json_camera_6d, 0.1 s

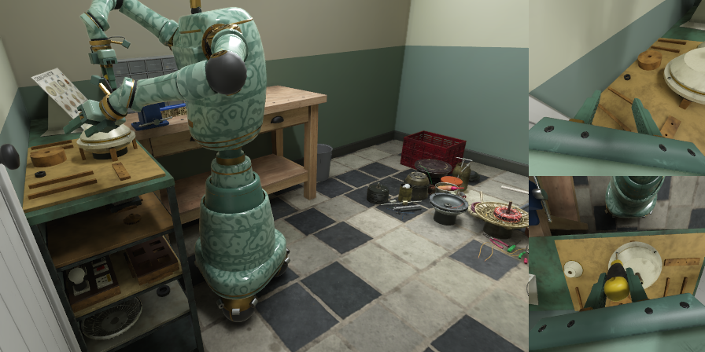R -564 -336 1192, 6 90 42, 68 27 -68, 32. L -522 -127 914, -85 41 32, 35 1 93, 56. Base. Camera 1237, -5 -91 -42
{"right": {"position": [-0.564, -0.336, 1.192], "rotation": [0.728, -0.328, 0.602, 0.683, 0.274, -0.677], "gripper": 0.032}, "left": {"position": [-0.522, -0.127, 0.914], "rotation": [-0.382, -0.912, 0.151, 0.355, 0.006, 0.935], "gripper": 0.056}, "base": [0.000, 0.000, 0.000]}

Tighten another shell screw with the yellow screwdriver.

{"right": {"position": [-0.565, -0.339, 1.192], "rotation": [0.842, -0.279, 0.461, 0.535, 0.329, -0.778], "gripper": 0.000}, "left": {"position": [-0.523, -0.126, 0.914], "rotation": [-0.382, -0.912, 0.152, 0.354, 0.008, 0.935], "gripper": 0.056}, "base": [0.000, 0.000, 0.000]}
